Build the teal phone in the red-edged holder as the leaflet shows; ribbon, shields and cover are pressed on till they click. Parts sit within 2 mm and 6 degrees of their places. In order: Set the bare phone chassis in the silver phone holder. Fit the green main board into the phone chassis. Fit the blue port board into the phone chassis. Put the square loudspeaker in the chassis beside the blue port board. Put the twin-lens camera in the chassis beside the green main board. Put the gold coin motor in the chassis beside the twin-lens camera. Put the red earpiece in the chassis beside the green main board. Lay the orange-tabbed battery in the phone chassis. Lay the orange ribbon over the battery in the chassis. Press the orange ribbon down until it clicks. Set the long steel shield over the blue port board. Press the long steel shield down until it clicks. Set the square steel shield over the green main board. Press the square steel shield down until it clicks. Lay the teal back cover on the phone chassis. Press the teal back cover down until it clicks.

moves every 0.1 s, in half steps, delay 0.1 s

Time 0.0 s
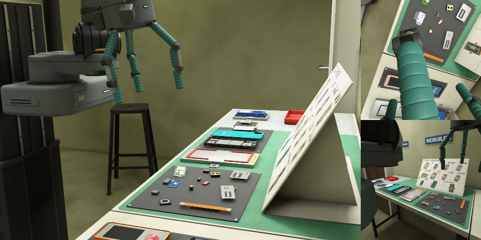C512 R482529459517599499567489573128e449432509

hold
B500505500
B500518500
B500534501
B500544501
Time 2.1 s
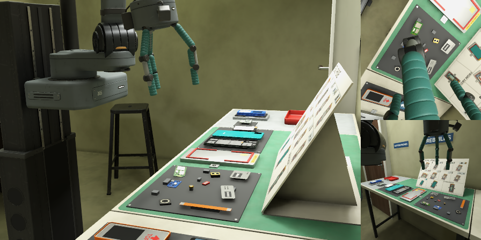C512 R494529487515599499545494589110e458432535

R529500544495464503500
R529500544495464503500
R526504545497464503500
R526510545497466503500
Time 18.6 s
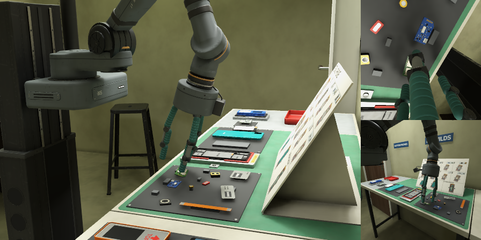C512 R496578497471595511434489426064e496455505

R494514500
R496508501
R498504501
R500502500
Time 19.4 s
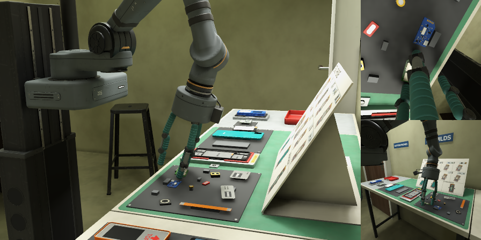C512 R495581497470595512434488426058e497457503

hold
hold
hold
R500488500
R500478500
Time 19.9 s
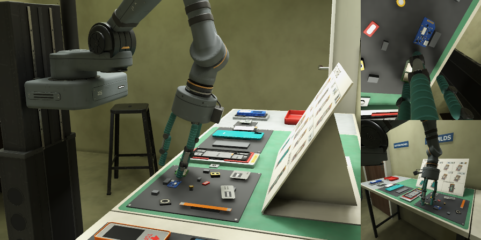C512 R495580497470595512434488426057e496456504

R503468503
R510464507501500498500
R528476517498502493500
R547492531495504490500
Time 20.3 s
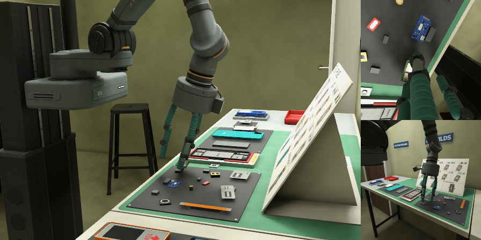C512 R497574498472595511433489426057e494452508

R567500543491506487500
R579500549491508483500
R585500550491508481500
R585500552491508481500
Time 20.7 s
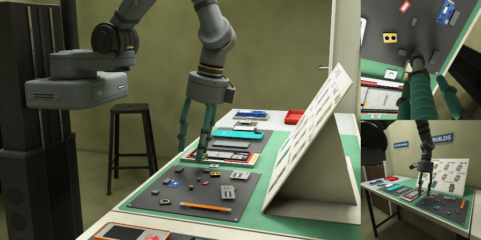C512 R512573508483598506429492430057e498450519

R581500549493508481500
R576502546493508481500
R557508534496506484500
R535512523498502491500
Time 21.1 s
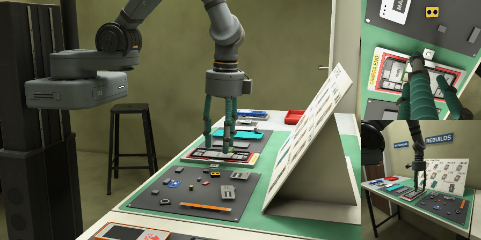C512 R529574519497600501424498435057e502450529

R518512510499502496500
R506510502
hold
hold
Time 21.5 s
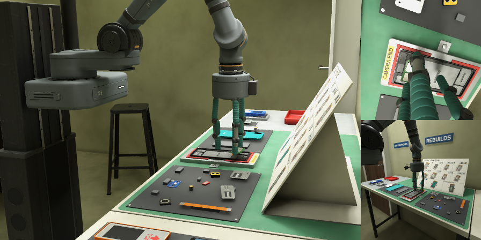C512 R532576521500600500423500436057e504451530

hold
hold
R498508499500496500500
R498514499500494500500
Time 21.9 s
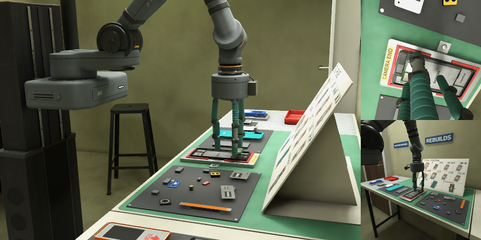C512 R532576521500600500423500436057e504452530

R498514499500496500500
R500508500
R500504500
R500504500
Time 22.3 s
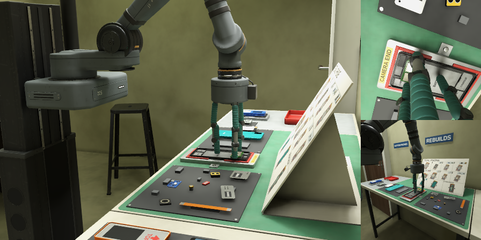C512 R532579521500600500425500434057e506453529

hold
R500500500500500500505
hold
hold
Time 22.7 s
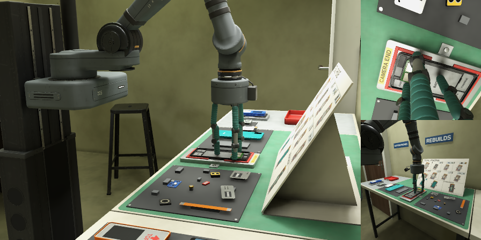C512 R532579521500600500425500434062e506453529

hold
hold
hold
R500490500
R500480500500500500494
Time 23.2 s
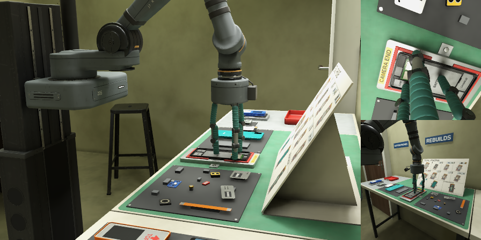C512 R532579521500600500425500434063e505453529

R495474496
R487472488
R469484472
R450496456
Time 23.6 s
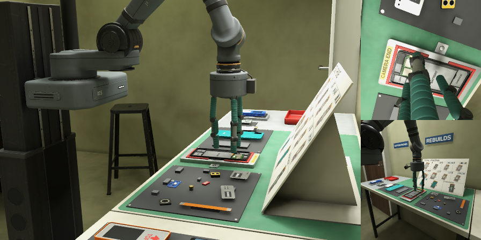C512 R530573519500600500425500434057e500449528

R438500442500502500500
R430500435
R426500432
R424500433499502502500
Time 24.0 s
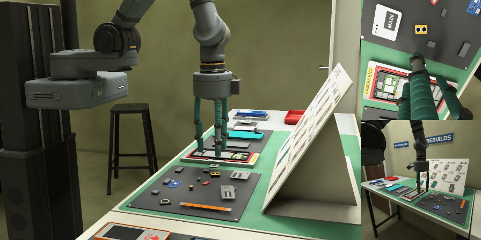C512 R516573506500600500425501434057e492446517

R424500432
R428500433498502499500
R430502435
R434504441499502502500
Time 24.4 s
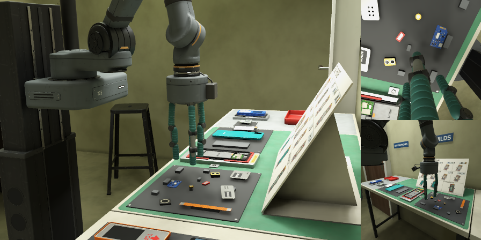C512 R500573491501600500424501435057e481445505

R449512455
R467518469
R484518485
R495514494
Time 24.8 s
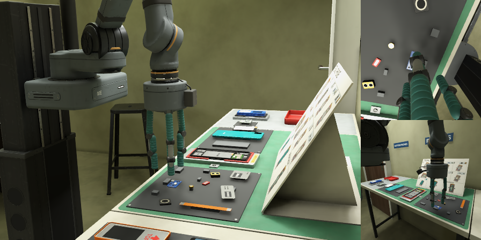C512 R490576482500600500423500436057e477447497

hold
hold
hold
hold
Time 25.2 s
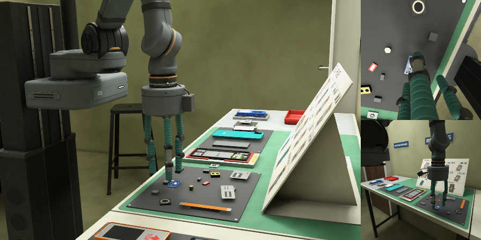C512 R490578481500600500423500436057e477448496

R501514502
R501526502500502500500
R500526500
R500516500
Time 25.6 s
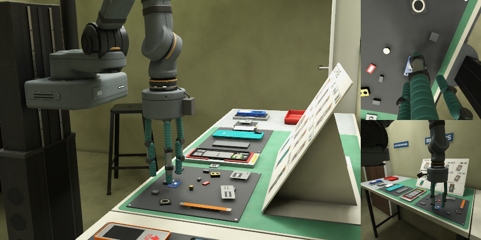C512 R490581482500600500423500437057e480451494

R502508501500500500500
R499504502
R500504500
hold
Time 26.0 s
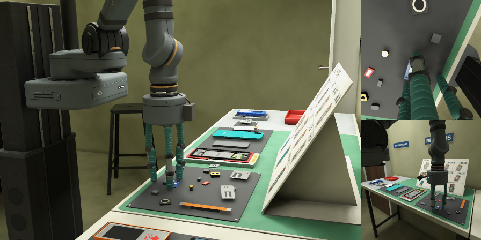C512 R490583482500600500423500437057e481452493

hold
R500498500500500500491
hold
R500500500
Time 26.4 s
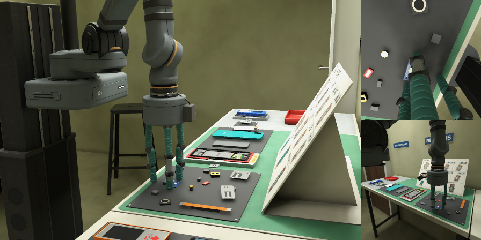C512 R490583482500600500423500437054e481452493

hold
hold
hold
R500488500
R499474502
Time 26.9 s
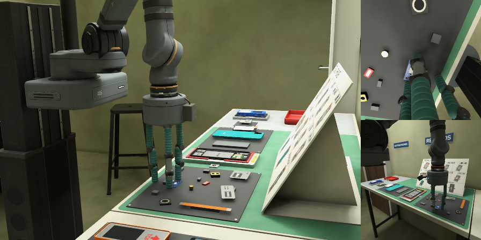C512 R490583482500600500423500437049e480451493

R502458509
R507452519
R517468542
R524488568
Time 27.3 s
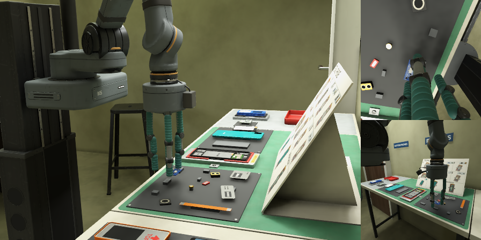C512 R491574485500600500423500437049e477444502

R531498586
R533500591
R528500581
R520500565e525498557
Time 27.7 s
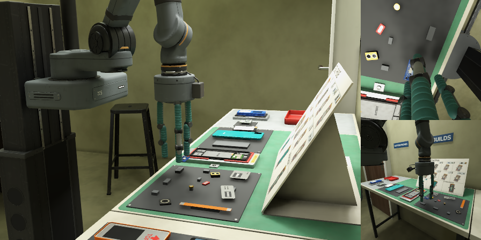C512 R497573503499600500423499437049e485443516

R518502558501498498500e520500558
R522500567e519500562
R528500581e524500574
R529504578e523504569
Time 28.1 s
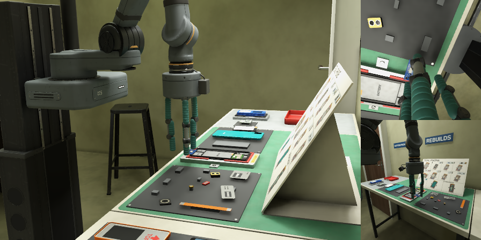C512 R502573518500600500423500436049e489443530

R522510561e523510551
R513514535e516510530
R504512514
R501508502
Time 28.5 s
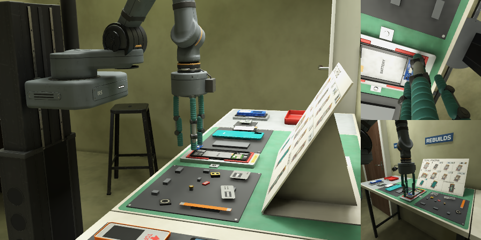C512 R506576529500600499423500436049e493445538

hold
hold
R500500500
hold
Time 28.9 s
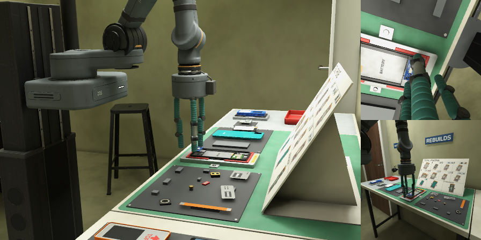C512 R506576529500600500423500436049e493445538

R500504500
R499512502501498502500
R501514502
R502510501e503510503
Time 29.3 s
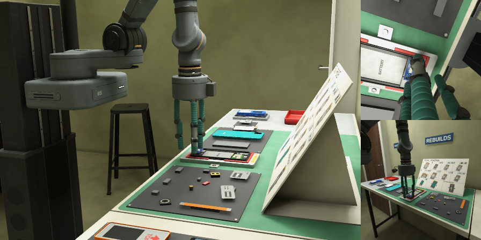C512 R506578530499600500424500435049e495447537

R500506500e498508506
R498504501e499504504
Re496500505
hold
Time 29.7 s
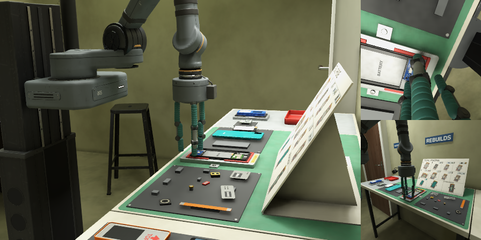C512 R506579530499600500424500435049e495448538

R500500500500500500505
hold
hold
hold
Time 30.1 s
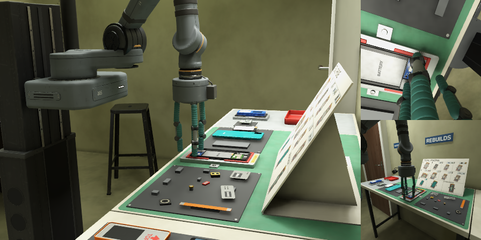C512 R506579530499600500424500435055e495448538

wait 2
R500488500
R499476498500500500481e475484522
R497472489e469486520
R495476475e474488505
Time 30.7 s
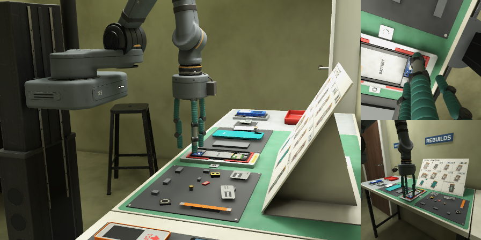C512 R506575529499600500424500435051e491446541

R487488444500502500500
R481498417
R478500399
R478500393
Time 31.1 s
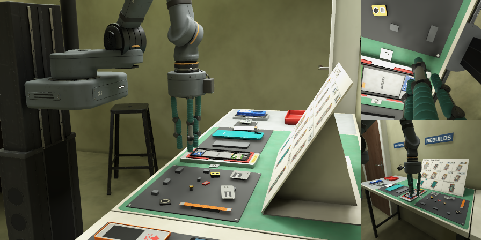C512 R502573512500600501423500436036e486446530

R476500393498502499500
R477500395
R476500393
R476500393498502501500
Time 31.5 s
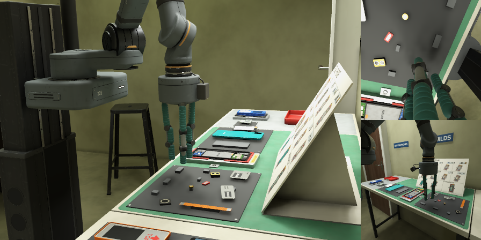C512 R497573488500600501423500437036e482449514

R478500393
R478500393498502499500
R477500395
R478502399
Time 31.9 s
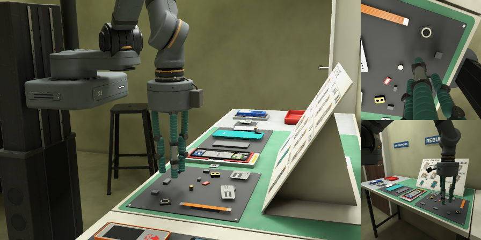C512 R492573465500600500422500438036e478453498

R483510418498502499500
R488518442
R494520471
R498516491
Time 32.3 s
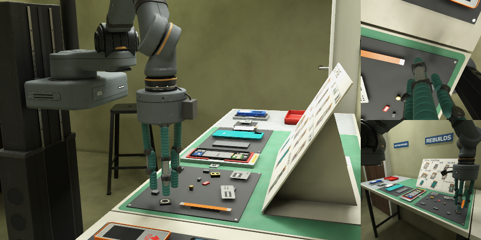C512 R489577451500600500421500438036e475459488

hold
hold
R500500500500500500500
hold
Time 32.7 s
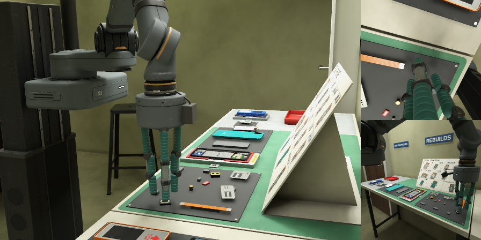C512 R490578451500600500421500438036e475460488

hold
R502514501
R502526501500502500500
R502526501
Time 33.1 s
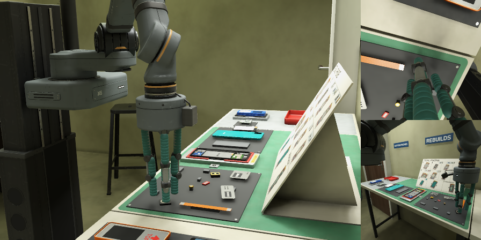C512 R490581451500600500421500439036e476462487

R501516498
R500508500
R500504500
hold
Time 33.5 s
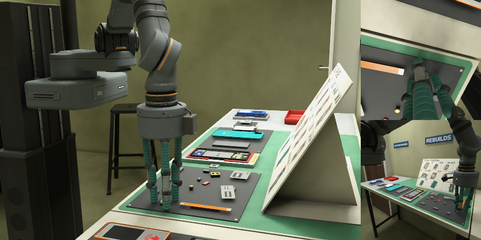C512 R490583451500600500421500439036e476463486

R500502500
R500502500500500500491
R500500500
hold
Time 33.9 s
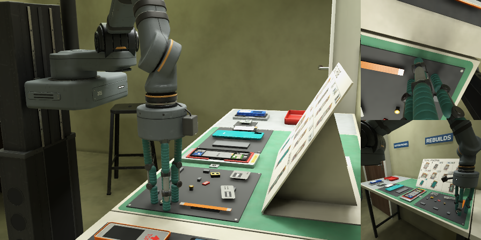C512 R490583451500600500421500439030e477463486

hold
hold
hold
R500488500
R500472500
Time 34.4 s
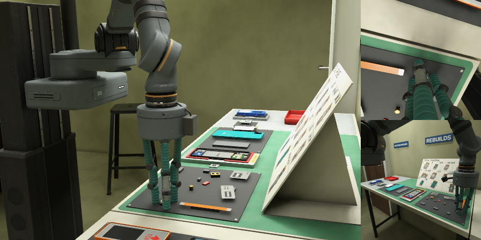C512 R490582451500600500421500439029e476463486

R502458509500502500500
R504452520500504500500
R513468546502508501500
R521488571502512501500
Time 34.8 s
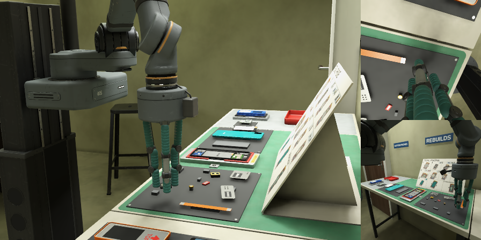C512 R491574456500600500419500442029e476456493

R526500589500514500500
R527500598500516500500
R527500600502516501500
R527500600502516501500
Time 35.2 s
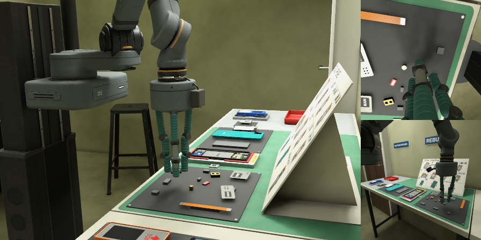C512 R497573477500600500412500452029e481451507

R529500600502518501500
R528500602502518501500
R526500602500516500500
R528500602502516501500
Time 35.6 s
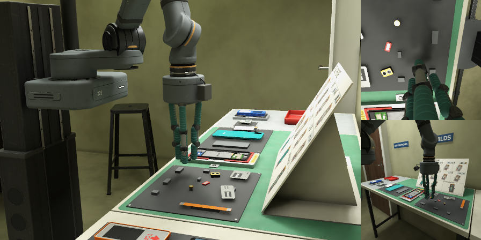C512 R503573500500600500407500464029e486448522

R529500600502516501500
R529500600502516501500
R527500600500516500500
R526502593501516498500
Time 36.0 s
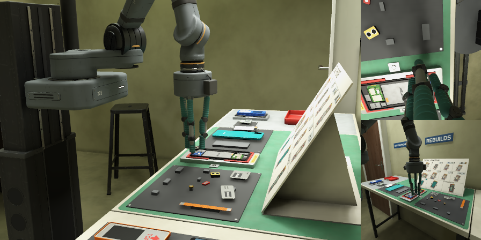C512 R509573522500600499403499476029e490446539

R520506573502512499500
R514512550502508501500
R507514525
R504510507501502498500
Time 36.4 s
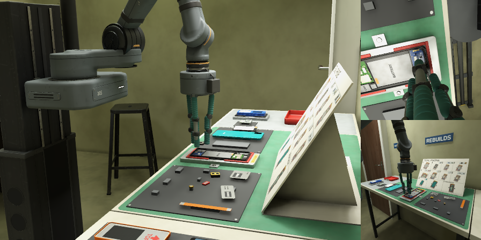C512 R512576534499600500402499482029e493447547

R502506501
R500502500
hold
hold
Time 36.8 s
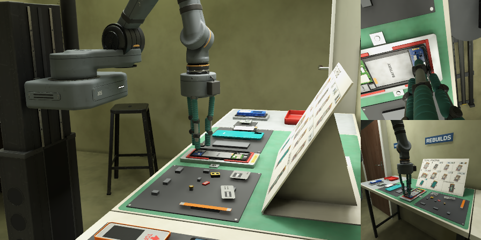C512 R512576534500600500402500483029e494448546

R500508500e502508501
R500514500501500502500e506514500
R500512500e507512498
R501508498500500500500e506504493
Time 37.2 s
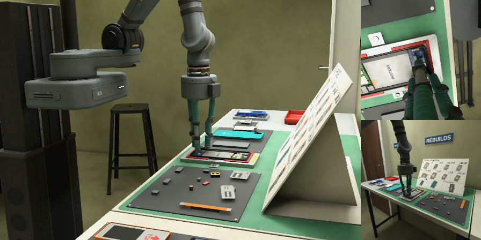C512 R512579534499600501402499483029e495450546

R501504498e503502497
R500502500
R499502502
R500502500500500500505
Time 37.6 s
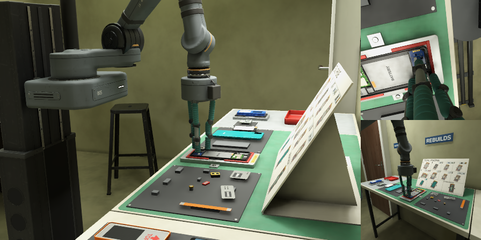C512 R512579534500600500402500483029e495450545

hold
hold
hold
hold
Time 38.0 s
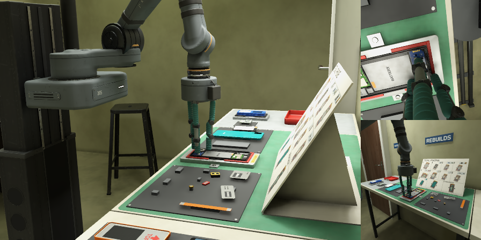C512 R512579534500600501402500483034e495450545

hold
R500490500
R500478500
R500472494
R501474484500496500500
